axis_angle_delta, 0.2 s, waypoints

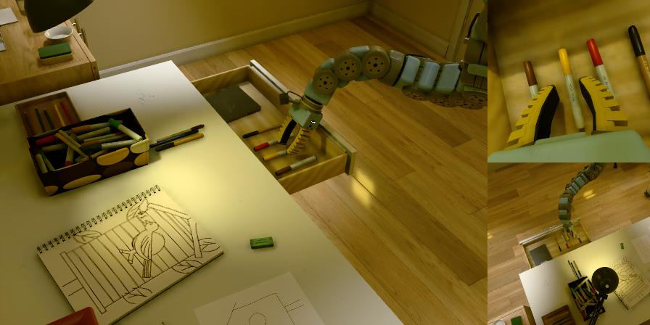R 461 259 28, 2 50 -87, 100 -5 -1, 36. Camera -459 907 947, 66 -36 -66, -49 -87 -1

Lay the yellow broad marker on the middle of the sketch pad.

position: 0.1 0.5 -1.8; rotation: -0.03 -0.93 -0.37 0.4; gripper: 3.4
